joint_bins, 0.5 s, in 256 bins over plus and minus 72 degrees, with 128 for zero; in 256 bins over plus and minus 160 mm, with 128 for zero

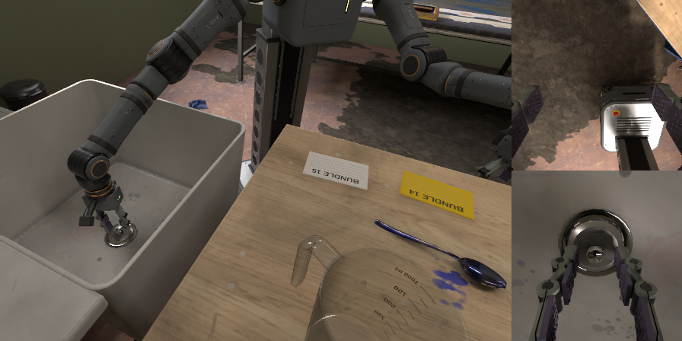R joints 8 54 34 63 -64 -25, 308 -692 42, 3 -1 -100, -40 -92 0, 38. L joints 50 0 54 0 -104 0, 641 216 239, 0 0 -100, 0 -100 0, 106. Torso joints 614. Camera 883 -523 717, -67 29 -68, 36 93 5

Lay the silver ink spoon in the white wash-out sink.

106 152 173 140 112 157 71 128 128 127 128 128 128 255 128
